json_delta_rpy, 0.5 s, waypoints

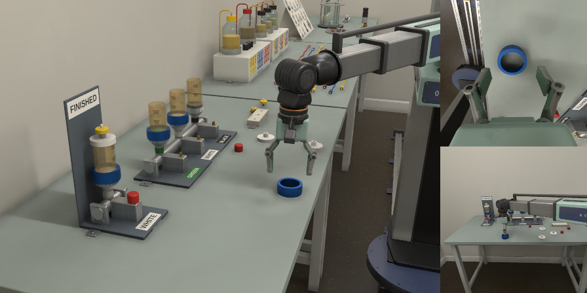R 644 -420 57, 0 -1 -100, 17 -99 1, 79. Base. Camera 1717 -230 560, -88 -30 -38, -32 95 0

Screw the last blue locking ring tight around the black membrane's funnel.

{"arm": {"position": {"x": 2.9, "y": 2.8, "z": -36.2}, "rotation": {"roll": 0.4, "pitch": 0.2, "yaw": 0.2}}, "base": {"forward": 0.1, "left": 0.0, "turn_left": 0.0}}
